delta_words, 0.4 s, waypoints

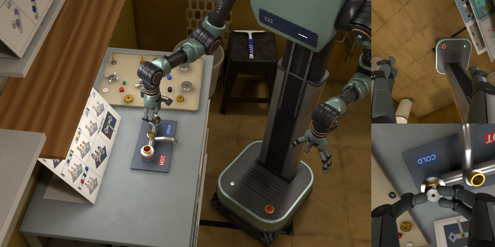R -133 1312 1155, 0 100 0, -37 0 -93, 16, tips 0 -18 130, 12 15 130, -12 16 131. L 452 1322 963, -1 100 2, -72 -2 70, 126, tips 0 75 145, 12 -74 147, -12 -74 147. Base. Camera 2244, 0 76 65, 100 1 0

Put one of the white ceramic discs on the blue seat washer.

R down 7 close 15t500504498i500497499m500496498 L right 0 B500500500
